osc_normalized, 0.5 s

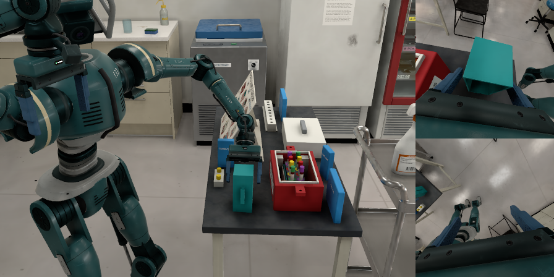R 345 -335 571, 0 0 -100, 0 -100 0, 110. L 436 286 99, 29 -68 -67, -92 -39 -1, 94. Base. Camera 939 -801 880, -45 76 -46, 87 50 -2

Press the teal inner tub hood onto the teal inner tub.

[0.000, 0.000, 0.000, 0.000, 0.000, 0.000, -1.00, 0.019, -0.047, 0.060, 0.517, 0.211, 0.005, -0.72, 0.000, 0.000, 0.000]
